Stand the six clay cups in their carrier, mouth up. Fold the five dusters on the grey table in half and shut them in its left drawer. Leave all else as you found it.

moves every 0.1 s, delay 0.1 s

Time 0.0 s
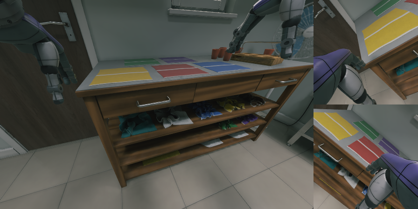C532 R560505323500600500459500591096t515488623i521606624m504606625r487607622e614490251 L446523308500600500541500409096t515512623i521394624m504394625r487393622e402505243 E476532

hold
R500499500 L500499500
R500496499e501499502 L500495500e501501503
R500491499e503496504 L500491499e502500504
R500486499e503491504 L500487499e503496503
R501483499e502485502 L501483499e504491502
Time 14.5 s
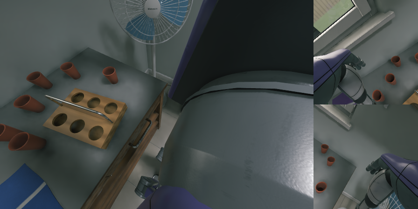C562 R474499359500600500413500550096t515488623i521606624m504606625r487607622e561482331 L390518280500600500587500450096t515512623i521394624m504394625r487393622e406516207 E440562

B506485500
B505487500
B505489500
B504491500
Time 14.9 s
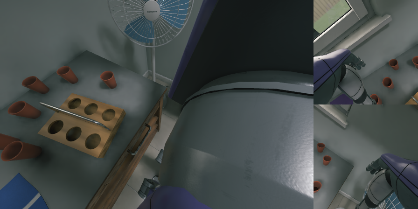C562 R474499359500600500413500550096t515488623i521606624m504606625r487607622e561482331 L390518280500600500587500450096t515512623i521394624m504394625r487393622e406516208 E440562

B503493500
B502496500
B501498500
hold
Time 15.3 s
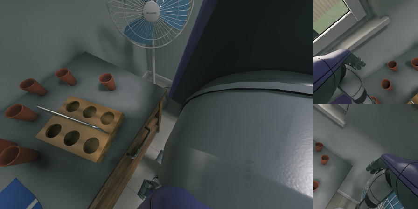C562 R474499359500600500413500550096t515488623i521606624m504606625r487607622e561482331 L390518280500600500587500450096t515512623i521394624m504394625r487393622e406516208 E440562

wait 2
E502500
E516495
E543486
E578474
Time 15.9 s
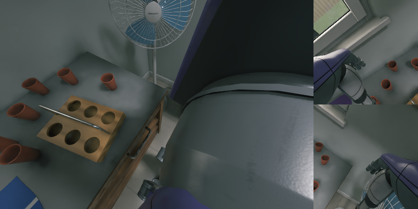C561 R477500359500600500415500552096t515488623i521606624m504606625r487607622e564482330 L391518283500600500585500448096t515512623i521394624m504394625r487393622e406516211 E442561

E611463
E633455
E644452
E640453
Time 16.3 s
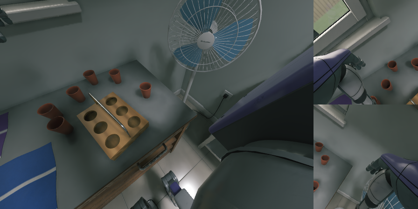C553 R534502354500600500446500584096t515488623i521606624m504606625r487607622e599484290 L423520323500600500554500416096t515512623i521394624m504394625r487393622e405519252 E468553

E623459
E595468
E558481
hold
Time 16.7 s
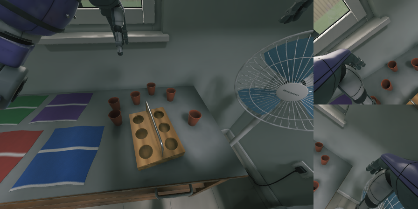C543 R589505320500600500494500600096t515488623i521606624m504606625r487607622e615488233 L476524347500600500506500400096t515512623i521394624m504394625r487393622e426522293 E496543

hold
hold
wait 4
Lr500502500
Li501500500m501500500r500520501
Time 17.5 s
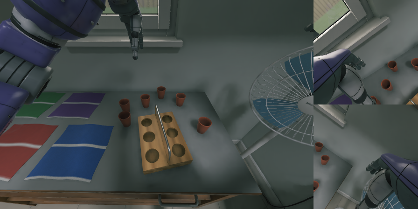C542 R594506314500600500500500600096t515488623i521606624m504606625r487607622e614488225 L484524348500600500500500400096t515512623i521394624m504394625r487393622e430522298 E500542

Li502500500r501552487
Li502500500m502500500r502561457
Lr502540448
Lr502512463
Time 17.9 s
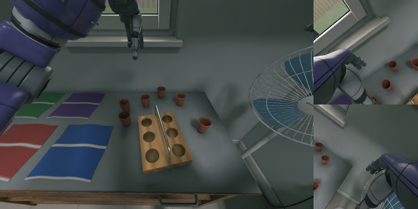C542 R594506314500600500500500600096t515488623i521606624m504606625r487607622e614488225 L484524348500600500500500400096t515512623i523394624m506394625r489456592e430522298 E500542

Lr501502488
Lr500500495
L500503502t500498501i501502501m500502500
L500518512t500495501i500504501r500499497e493503498
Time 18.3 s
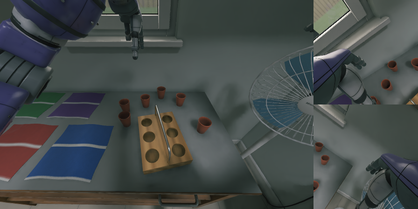C542 R594506314500600500500500600096t515488623i521606624m504606625r487607622e614488225 L484524348500600500500500400096t515512623i523394624m506394625r490460568e430522298 E500542

L500535524t500498500i500503501m500502500e487503496
L499543529t500499500m500503500e491509498
L499544528t500498501i500502500e497517500
L499542526t500495501i500502500m500501500
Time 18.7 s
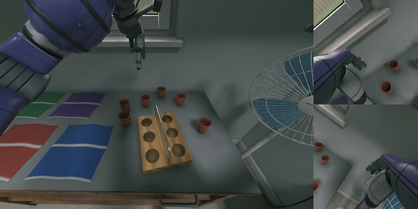C542 R594506314500600500500500600096t515488623i521606624m504606625r487607622e615488225 L484538357500600499500499400096t515509624i523398625m506397625r490460566e428524297 E500542

L499539524t500488502i500504501m500503501r500500498
L499538521t500497500i500502500m500504500r500501500
L500536518501501500500t500494501i500505501m500505500r500500499
L500533515t500503499i500500499m500501499r500500501
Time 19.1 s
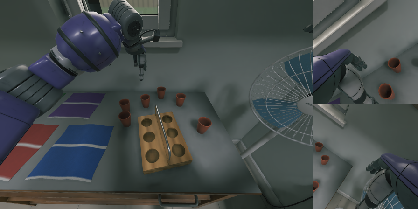C542 R594506314500600500500500600096t515488623i521606624m504606625r487607622e615488225 L483555367500600499500499400085t515501625i523402626m506401626r490460565e429533298 E500542

L500531512t500499499i500502499m500505500
L500530508i500502499
L500529505t500498500i500501500m500503500
L500527502t500488501i500507501m500507500r500500498e497511498
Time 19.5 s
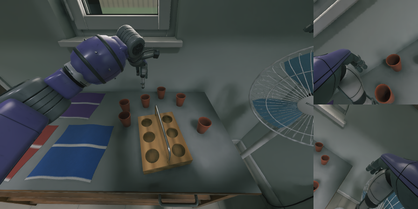C542 R594506314500600500500500600096t515488623i521606624m504606625r487607622e615488225 L483568372500600500499500400079t516500624i523405625m506406625r490460566e430540297 E500542

L500525501t499500500i500501500m500501500r500500501
L500523500m500499500r500500501
L500521500r500500501
L500521500
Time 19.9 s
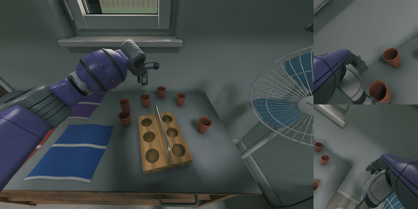C542 R594505314500600500500500600096t515488623i521606624m504606625r487607622e614488225 L483578372500600500499500400076t515498625i523407625m506407625r490460566e429544296 E500542

L500518500t500501500
L500512500
hold
hold
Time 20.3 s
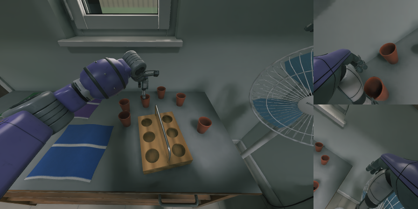C542 R594505314500600500500500600096t515488623i521606624m504606625r487607622e614488225 L483584372500600500499500400078t515500625i523406625m506407625r490460566e429548296 E500542

hold
L500507500
L500514500
L500519500
L500518500
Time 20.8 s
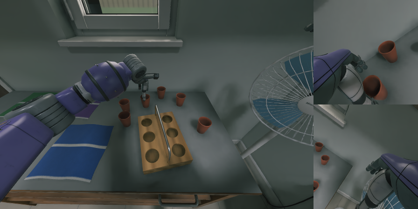C542 R594505314500600500500500600096t515488623i521606624m504606625r487607622e614488225 L483588372500600500499500400078t515500625i523406625m506407625r490460566e429549295 E500542

L500518500
L500517500
L500511500
hold
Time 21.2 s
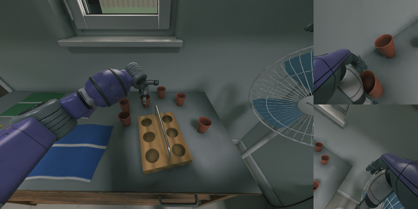C542 R594505314500600500500500600096t515488623i521606624m504606625r487607622e614488225 L483595372500600500499500400078t515500625i523406625m506407625r490460566e429553294 E500542

hold
Lt500498500i500503500m500503500
Lt500496500i500505500m500505500
Li500506500m500505500
Lt500496500i500506500m500505500
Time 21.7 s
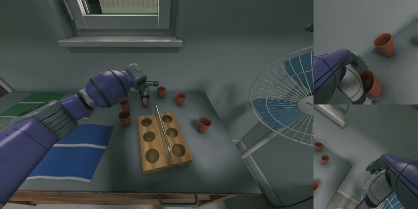C542 R594505314500600500500500600096t515488623i521606624m504606625r487607622e614488225 L483595372500600500499500400072t515497625i523410625m506410625r490460566e429554294 E500542

Lt500496500i500505500m500505500
Lt500496500i500505500m500505500
Lt500496500i500505500m500505500
Lt500496500i500505500m500505500
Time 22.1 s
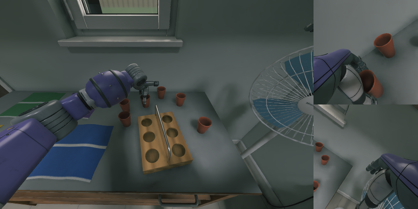C542 R594505314500600500500500600096t515488623i521606624m504606625r487607622e614488225 L483595372500600500499500400061t515493625i523417625m506417625r490460566e429554294 E500542

Lt500496500i500505500m500505500
Lt500496500i500505500m500505500
Lt500496500i500505500m500505500
Lt500496500i500505500m500505500
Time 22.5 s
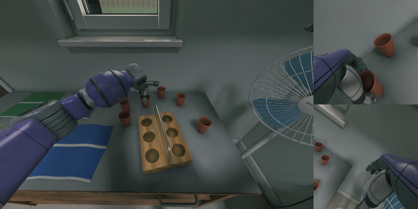C542 R594505314500600500500500600096t515488623i521606624m504606625r487607622e614488225 L483595372500600500499500400051t515488625i523423625m506422625r490460566e429554294 E500542

Lt500499500i501500500m500501500
Lt501493499i500501499m500502499r500500499
Lt501487498i500504499m500504498r500500497
Lt501485498i499506499m500507498
Li499507499r500500497
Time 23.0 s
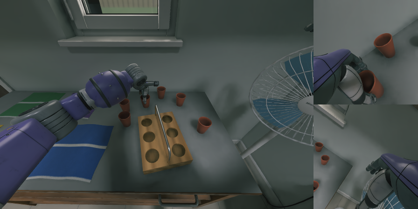C542 R594505314500600500500500600096t515488623i521606624m504606625r487607622e614488225 L483595372500600500499500400048t515487624i524424625m506423625r490460565e429554294 E500542

Lt500486498i499509499m500509498r500500497
Lr500500497
Li499508499r500500497
hold
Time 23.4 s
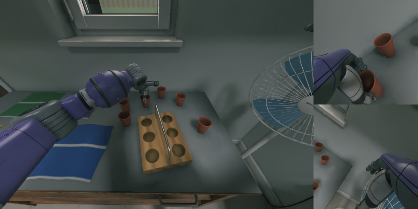C542 R594505314500600500500500600096t515488623i521606624m504606625r487607622e614488225 L483595372500600500499500400047t515487624i524425625m506424625r490460561e429554294 E500542

L500497499t500485498r500499497
L500487498e497491502
L500476497
L500473495r500499499
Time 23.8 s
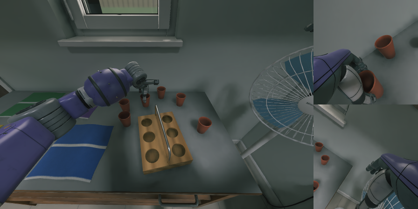C542 R594505314500600500500500600096t515488623i521606624m504606625r487607622e614488225 L484592371500600500499500400047t515487624i524425625m506424625r490459557e429552294 E500542

L500476492
L500480487500498500500
L501484482500496500500r500499499
L503487474499495500500
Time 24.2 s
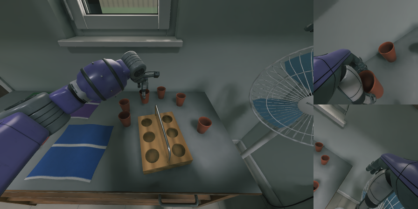C542 R594506314500600500500500600096t515488623i521606624m504606625r487607622e614488225 L484582367500600501501501400047t515487624i523425625m506424625r490458557e427548295 E500542

L504489469499495500500
L505491467500495500500e492499497
L505494468500496500500e493499497
L504497470499496500500e495501498
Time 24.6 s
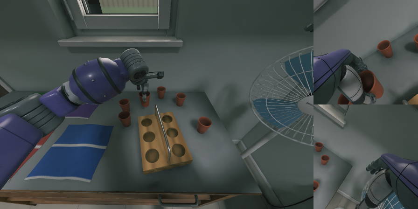C542 R594506314500600500500500600096t515488623i521606624m504606625r487607622e614488225 L485578355500600501508501400047t515487624i523425625m506424625r490457556e423548293 E500542

L503500473499496500500e497503498
L503501474499496500500e498504498
L503501475499496500500e498504498
L503503475499496500500e500504499
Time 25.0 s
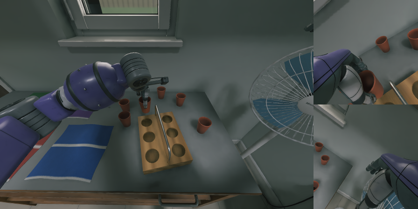C542 R594506314500600500500500600096t515488623i521606624m504606625r487607622e614488225 L487578343500600500514500401047t515487624i523425625m506424625r490457556e421549292 E500542

L503504476500496501500
L502506477500496501500
L502507479499497500500e499501499
L501505486e499497500
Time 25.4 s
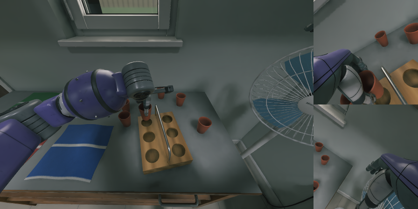C542 R594505314500600500500500600096t515488623i521606624m504606625r487607622e614488225 L488580333500600501520501402047t515487624i523425625m506424625r490457556e421551292 E500542

hold
hold
hold
hold
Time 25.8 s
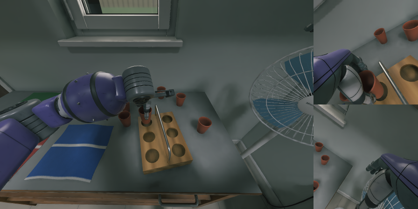C542 R594506314500600500500500600096t515488623i521606624m504606625r487607622e614488225 L488581331500600500520500402047t515487624i523425625m506424625r490457556e421551292 E500542

L500506501
L500513502
L500516501
L500515500
L500515500
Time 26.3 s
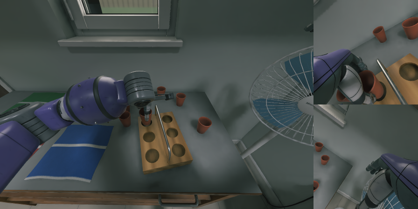C542 R594506314500600500500500600096t515488623i521606624m504606625r487607622e614488225 L488585331500600500520500402047t515487624i523425625m506424625r490457556e421553291 E500542

L500514500
L500511500
L500507500
L500505500
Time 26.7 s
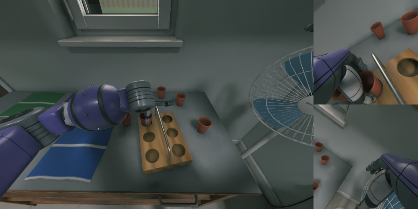C542 R594506314500600500500500600096t515488623i521606624m504606625r487607622e614488225 L488591331500600500520500402047t515487624i523425625m506424625r490457556e420556289 E500542

L500505500
hold
hold
hold
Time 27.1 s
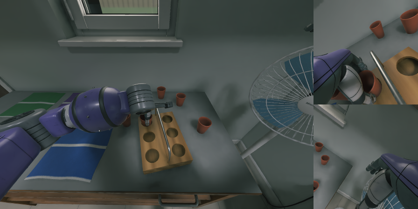C542 R594506314500600500500500600096t515488623i521606624m504606625r487607622e614488225 L488592331500600500520500402047t515487624i523425625m506424625r490457556e420557289 E500542

Lt501492500i500504500m500504500
Lt500499500i500500501m500501500
Lt500501500i500499500m500499500
Lt500501500i500498500m500498500
Lt500502500i500498500m500498500
Lt500502500i500497500m500497500
L500500500t500505500i500492500m500493500r500501504
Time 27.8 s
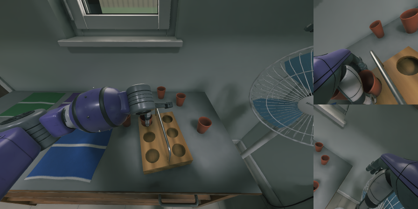C542 R594506314500600500500500600096t515488623i521606624m504606625r487607622e614488225 L488592331500600500520500402052t515489624i524423626m506422625r490457556e420557289 E500542

Lt500502500r500502506
Lr500503507
Li500498500m500498500r500501505
L500498500r500500504
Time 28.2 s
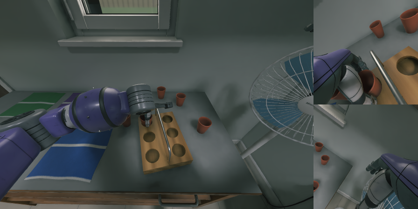C542 R594506314500600500500500600096t515488623i521606624m504606625r487607622e614488225 L488593331500600500520500402062t515492624i524416626m506416625r490459562e420557289 E500542

L500494499
L501488498
L501483499
L500480499e501488505
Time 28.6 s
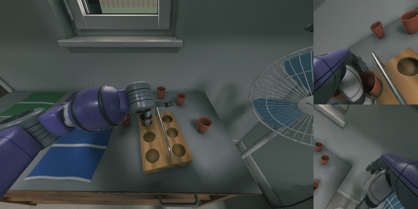C542 R594506314500600500500500600096t515488623i521606624m504606625r487607622e615488225 L488590331500600500520500402062t515492624i524415626m506415625r490459566e420556290 E500542

L500479500e501487505
L500484500
L500492500
L500498500
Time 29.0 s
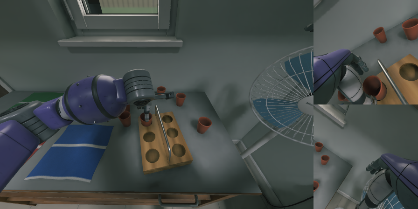C542 R594505314500600500500500600096t515488623i521606624m504606625r487607622e614488225 L488582331500600500520500402062t515492624i524415626m506415625r490459566e421552291 E500542

hold
hold
L489495510500502500500t500502500i500497500m500497500
L479491520500504500500
L473491524500505500500t500504500i500496500m500496500
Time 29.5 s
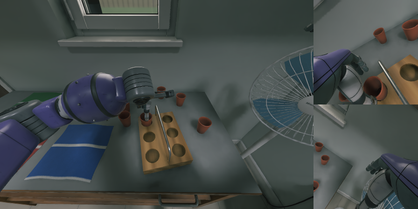C542 R594506314500600500500500600096t515488623i521606624m504606625r487607622e614488225 L487581332500600500519500402063t515492624i524414626m506414625r490459566e419551291 E500542

L473494524500505500500t500502500i500498500m500498500
L474496523501505500500t500505500i500496500m500496500
L474498523501505500500
L474501524500505500500e484494491
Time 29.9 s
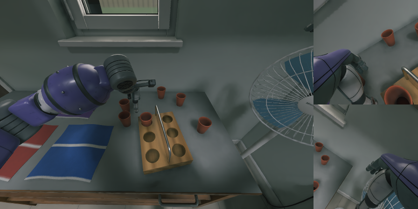C542 R594506314500600500500500600096t515488623i521606624m504606625r487607622e614488225 L476578342500600500512500401071t515496624i524410626m506410625r490459566e411548287 E500542

L473503524500505500500
L474506524500504500500
L475510523500504500500
L474513523501505500500
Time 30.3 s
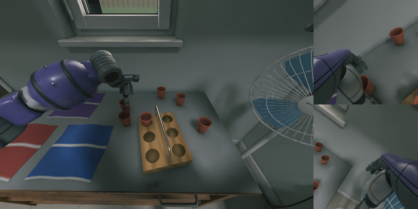C542 R594506314500600500500500600096t515488623i521606624m504606625r487607622e615488225 L465579352500600500505500400076t515499624i524408626m506408625r490459566e406547284 E500542

L475513522501505500500
L484509514
hold
hold
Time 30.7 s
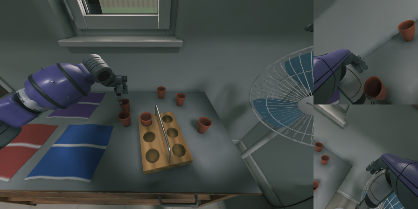C542 R594505314500600500500500600096t515488623i521606624m504606625r487607622e615488225 L455584360500600500499500400076t515499624i524408626m506408625r490459566e404548282 E500542

hold
L500507500
L500514500
L501518500
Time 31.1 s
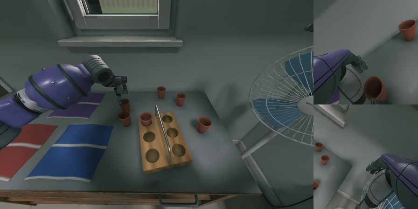C542 R594505314500600500500500600096t515488623i521606624m504606625r487607622e614488225 L455585361500600500499500400076t515499624i524408626m506408625r490459566e403548281 E500542

L501518500
L500518500
L500517500
L500511500
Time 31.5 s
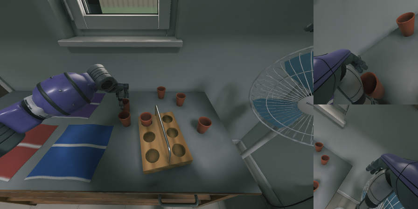C542 R594506314500600500500500600096t515488623i521606624m504606625r487607622e614488225 L455593361500600500499500400076t515499624i524408626m506408625r490459566e404552281 E500542

hold
hold
Lt500496500i500502500m500503500
Lt500494500i500504500m500505500
Lt500494500m500505500
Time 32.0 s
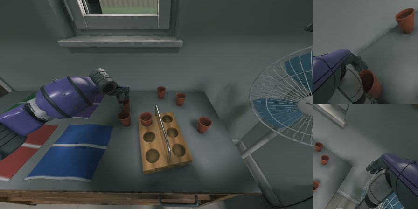C542 R594506314500600500500500600096t515488623i521606624m504606625r487607622e614488225 L455595361500600500499500400073t515497624i524409626m506409625r490459566e404553280 E500542

Lt500494500i500504500m500505500
Lt500495500i500504500m500505500
Lt500495500i500504500m500505500
Lt500495500i500504500m500505500
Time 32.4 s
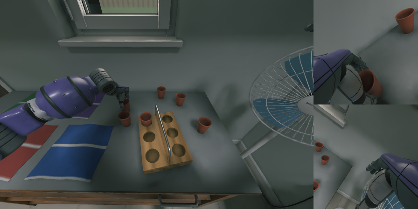C542 R594506314500600500500500600096t515488623i521606624m504606625r487607622e614488225 L455595361500600500499500400060t515490624i524414626m506416625r490459566e404553280 E500542

Lt500496500i500504500m500505500
Lt500496500i500504500m500505500
Lt500496500i500505500m500505500
Lt500501500i500505500m501500500
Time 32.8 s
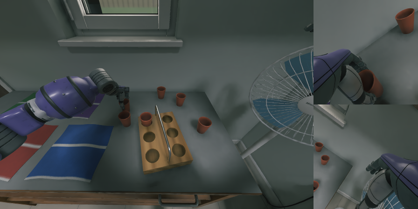C542 R594506314500600500500500600096t515488623i521606624m504606625r487607622e614488225 L455595361500600500499500400051t515486624i524419626m506421625r490459566e404553280 E500542

Li500505500m500499500
Li500506500
Lt500495500i500501500m500503500
Lt501488499i499502499m500506499r500500498
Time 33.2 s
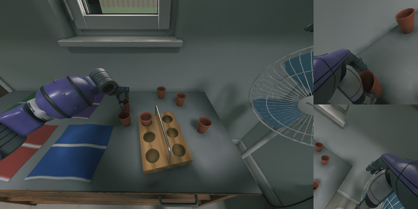C542 R594506314500600500500500600096t515488623i521606624m504606625r487607622e614488225 L455595361500600500499500400051t515488624i524424626m506421626r490459566e404553280 E500542

Lt501483498i499505499m500508498r500500497
Li499507499r500500497
Lt501485498i499508499m500508498r500500497
Lr500500497
Lr500500497
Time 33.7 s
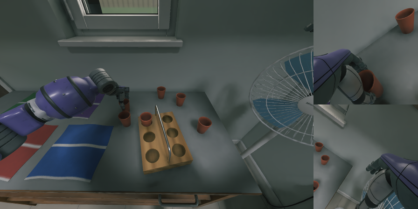C542 R594506314500600500500500600096t515488623i521606624m504606625r487607622e614488225 L455595361500600500499500400047t515485624i524424625m506422625r490459562e404553280 E500542

hold
L500497500r500499497
L500481500e498488503
L501463500
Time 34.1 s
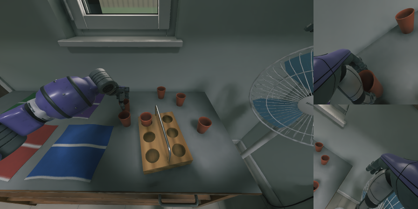C542 R594506314500600500500500600096t515488623i521606624m504606625r487607622e614488225 L455595361500600500499500400047t515485624i524424625m506423625r490459559e404553280 E500542

L503456500r500499498
L505460498
L511468489500498500500
L517470478500496500500
